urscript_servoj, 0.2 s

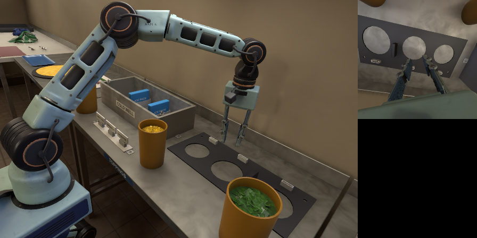R joints 4 40 -50 74 30 79 111, 496 -315 119, -1 0 -100, -27 96 0, 36. Torso joints 227. Base. Camera -127 -538 509, 72 51 -47, 61 -79 8
servoj([0.0750, 0.7014, -0.8758, 1.2957, 0.5178, 1.3848, 1.9385])
rq_move(189)
set_torso([0.227])
set_base([0.000, 0.000, 0.0000])

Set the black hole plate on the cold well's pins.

servoj([0.1534, 0.7586, -0.8899, 1.2285, 0.5597, 1.4039, 2.0337])
